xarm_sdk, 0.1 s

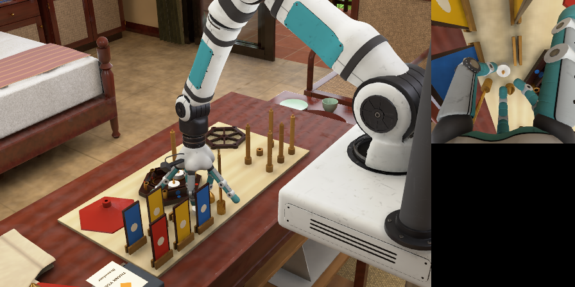R 548 -22 71, -5 9 -99, 47 -88 -10, 45, tips 0 -31 147, 111 -36 131, 18 25 147, -17 24 147, -113 -37 129. Base. Camera -240 844 875, 56 -68 -49, -78 -62 -4
arm.set_servo_cartesian([547.7, -22.4, 70.9, -174.2, 0.0, 28.3])
arm.set_gripper_position(239)
arm.move_thumb(0.0, -30.6, 146.7)
arm.move_index(111.4, -36.1, 130.5)
arm.move_middle(17.7, 24.7, 146.6)
arm.move_ring(-17.5, 24.2, 146.8)
arm.move_little(-113.0, -36.8, 129.0)
base.move(0.0, 0.0, 0.0)

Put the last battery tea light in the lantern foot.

arm.set_servo_cartesian([547.0, -23.1, 67.6, -175.9, 0.0, 29.8])
arm.set_gripper_position(240)
arm.move_thumb(0.0, -30.5, 147.0)
arm.move_index(113.3, -36.8, 128.5)
arm.move_middle(17.7, 24.9, 146.6)
arm.move_ring(-17.5, 24.3, 146.8)
arm.move_little(-112.8, -37.1, 129.2)
